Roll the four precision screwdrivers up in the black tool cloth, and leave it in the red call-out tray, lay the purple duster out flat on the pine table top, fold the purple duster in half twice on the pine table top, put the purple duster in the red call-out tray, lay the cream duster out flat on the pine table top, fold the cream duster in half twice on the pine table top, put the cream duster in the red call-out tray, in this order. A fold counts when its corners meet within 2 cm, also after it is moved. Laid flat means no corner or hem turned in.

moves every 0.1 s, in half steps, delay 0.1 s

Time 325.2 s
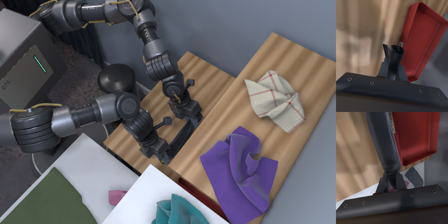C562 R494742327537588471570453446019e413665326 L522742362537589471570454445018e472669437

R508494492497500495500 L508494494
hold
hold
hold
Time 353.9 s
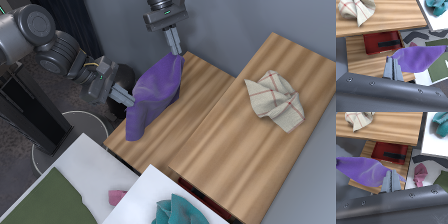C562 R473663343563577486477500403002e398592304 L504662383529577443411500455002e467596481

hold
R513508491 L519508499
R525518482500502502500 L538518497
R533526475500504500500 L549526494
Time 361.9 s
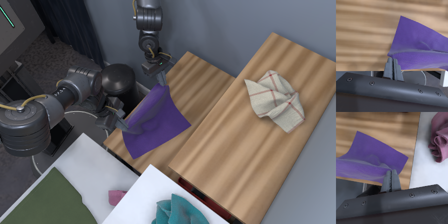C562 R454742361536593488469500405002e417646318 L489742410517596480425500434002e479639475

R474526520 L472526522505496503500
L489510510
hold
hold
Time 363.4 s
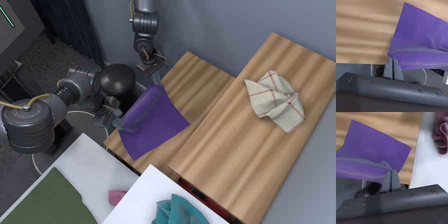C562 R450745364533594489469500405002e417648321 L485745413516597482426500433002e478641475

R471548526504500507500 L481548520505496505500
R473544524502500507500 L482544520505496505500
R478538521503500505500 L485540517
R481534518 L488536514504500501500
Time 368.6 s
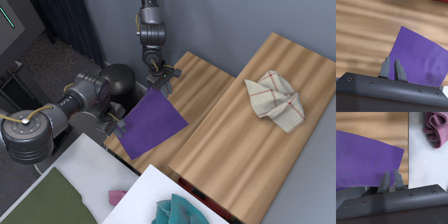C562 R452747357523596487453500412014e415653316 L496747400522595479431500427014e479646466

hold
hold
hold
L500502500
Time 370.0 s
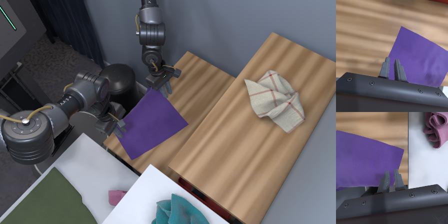C562 R452747357523596487453500412014e416654316 L495747400523595479431500427014e479647466

R500498500e501508496 L500496500e500510506
Re501510496 Le500512506
Re501512496 Le500512506
Re500512498 Le499514506
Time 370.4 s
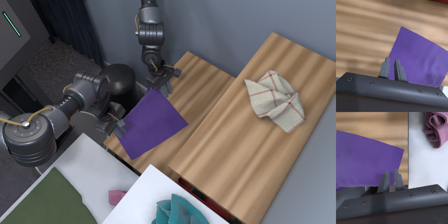C562 R452747358524596487453500412014e416655315 L495747400523595479431500427014e479649467

Re500512498 Le499514506
Re500512498 Le496514507
Re499512498 Le497516505
Re499512498 Le497516505
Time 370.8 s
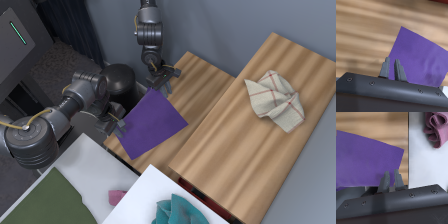C562 R452746357524596487453500412014e416658314 L495746400523595479431500427014e479653469

Re499514498 L500500500e497516505
Re498512500 Le497514505
Re498512500 Le497514505
Re498512500 Le495512503
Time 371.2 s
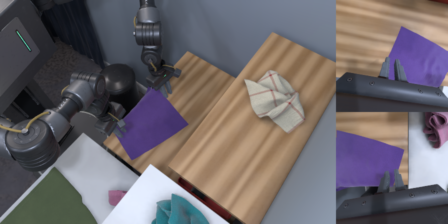C562 R452746357524596487453500412014e415661314 L495746400523595479431500427014e478656470

Re496512499 Le495514505
Re496512501 Le495516505
R500500500e496510501 L500500500e495514503
R500500500e498508501 Le498510501
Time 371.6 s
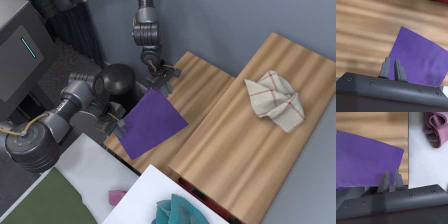C562 R452746358524596487453500412014e415663313 L496747400523595479431500427014e477659471

Re498506500 Le498508501
L500502500
hold
hold
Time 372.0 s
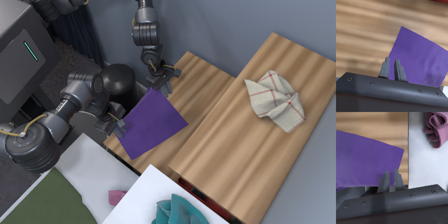C562 R452746358523596487453500412014e414664313 L496747400523595479431500427014e477660471

hold
R500502500
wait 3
R504506493499486504500e497494497 L505506489499486504500
R508514485498474508503e493482494 L510510478498470508503
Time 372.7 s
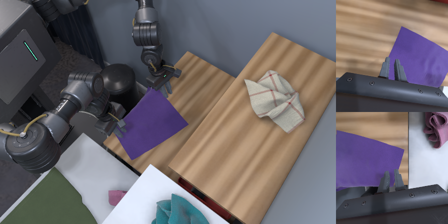C562 R452747358523596487453500412014e414664313 L496747400523595479431500427014e477660471

R511516480498468510500e492478492 L513514472499462510500
R513514481498468508500e494476499 L513514472499462510504
R511514482498466508500e494476499 L515514475500464508500
R510514484498466508503e495476503 L515512475498464508500
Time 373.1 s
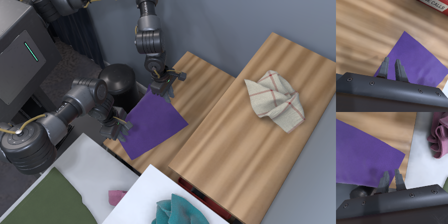C562 R454750354520598490475496403017e413658312 L498750394520597484453496412018e478662461

R510514484498468510500 L515512473498464510500
R513514483498468510500 L513514472498464510503
R513516483498468508500 L513514472499464510500
R511516482498468508503 L515514473500462508500
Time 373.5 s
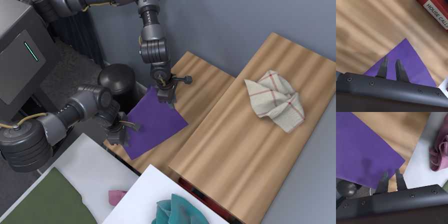C562 R456752351516598492495493400020e412657312 L501752390518598487474492404021e478664455

R511516482498466508500 L515512473500462508500
R513514483498466508500 L513514474498464508503
R511516482498468510500 L513512474498464510500
R512514485498468510503 L515514475499464510500
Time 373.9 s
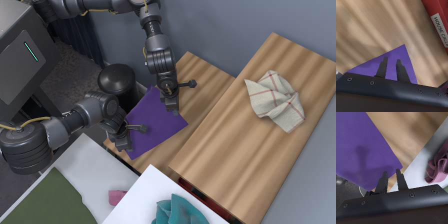C562 R459756347511599494522492403023e413659312 L504755383514599491504491401024e478669444

R510514484496468507500 L515514475499464510500
R510514484496468507500 L513514472498464508500
R510516484498468508500 L513512474498462508500
R510516486498470508500 L513512472498462508504
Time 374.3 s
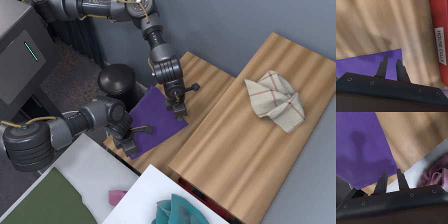C562 R461759343506600494544492411026e414661315 L507758378509599493530491405024e476673435

R507518489499480506500 L515514475499464510500
R503520495500492502503 L512516476499466510500
R500520498500498500500 L508516484499478506500
R500518500 L504518493
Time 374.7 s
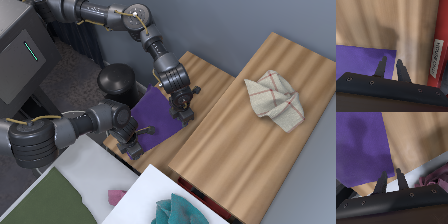C562 R462762342504600494555493416026e415662316 L510760374504600494551493414028e474676426

R500514502 L502518499
R500510502 L500518500
R500506500 L500514500
R500504498 L500510500
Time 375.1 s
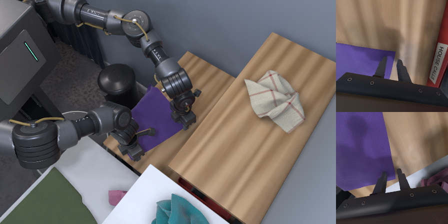C562 R462766342504600494555493417029e415665316 L510765373503600494554493416028e473680424

R500506498 L500506500
L500506500
hold
hold
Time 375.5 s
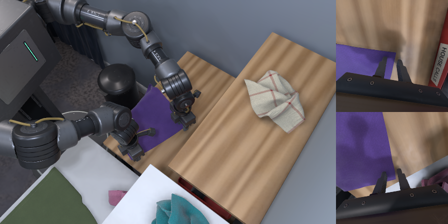C562 R462766342504600494555493417029e415665316 L510765373504600494554493416028e473680424

R511506490498496500500 L506506500500494500500
R521506483497492497500 L510506501499490498500
R528506478495490497500 L514508501499488498500
R530508479495490497500e504514507 L516508502499488498500
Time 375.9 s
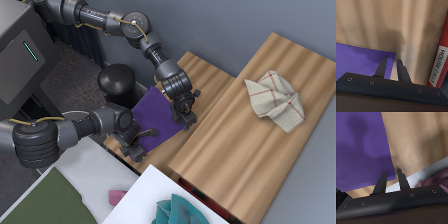C562 R465765339505600493559491419029e416665317 L511765373505600494559492419028e473681424

R530508481495488497500e504514507 L516508500496488499500
R530506479495488497500e503512505 L516508500496488499500
R530506481495488497500e503514505 L516508500497488497500
R530508481495488495500e503512505 L515508500497490497500
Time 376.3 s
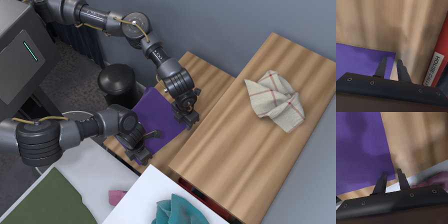C562 R471765336507599491565488425029e416667319 L514765373507600492565490425028e473681424

R530508481495488495500e502516500 L515508500497490497500
R530508479495488495500e503518503 L516508500497488497500
R532508481495488497500e503518505 L516508500499488498500
R532508481495488497500e504524507 L515508500499488498500
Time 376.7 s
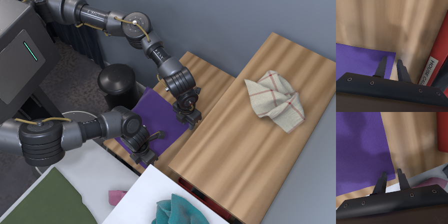C562 R476765333511599489570484431029e417670320 L516765373509599491571488431028e473682424

R532508481495490495500 L515508500497488497500
R532508481495490495500 L515508500497488497500
R532508481495488495500 L515508500497488497500
R529508485497488495500 L515508498499490498500
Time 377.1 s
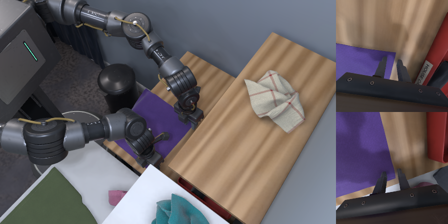C562 R481765330514598488574481436029e418672321 L518765373511599491575486436028e473682425

R527508484497492495500e502516507 L517508496499494498500
R526508488495498495500e504522509 L520508493497498495500
R523508489495500495500 L523508491
R523508491495500495500 L525508492497500497500
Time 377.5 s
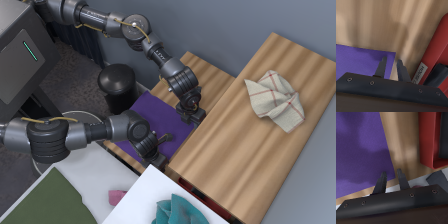C562 R486765327518597486576477440029e418675323 L522765372514599490578483439028e472683422

R525508490497500495500 L525510490497500497500
R525508490497500495500 L525510490
R523508489497500495500 L525510490499500498500
R523506491497500495500e503524511 L523508489497500495500
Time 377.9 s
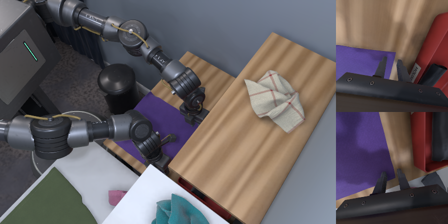C562 R491764325520597484576474440029e419677327 L526765371515598489577481440028e469685416

R514498495497500497500e500512506 L514500493
R504490499 L506490500
R497480503 L501482504
R493474502 L495474503
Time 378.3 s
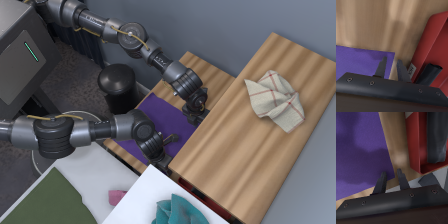C562 R492763325521596482576472441029e419677327 L527763370516598488577480440028e470683417

R493472504 L493472504
R495478505 L493474502
R498488501
R500494500 L500494500
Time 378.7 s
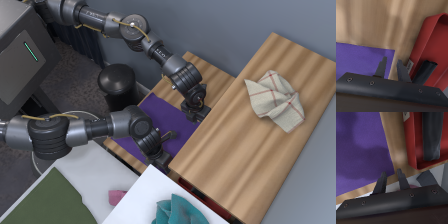C562 R491758326522596482576472441029e419673325 L526758371517598487577479440028e472680421

hold
hold
hold
L475502518503500503497
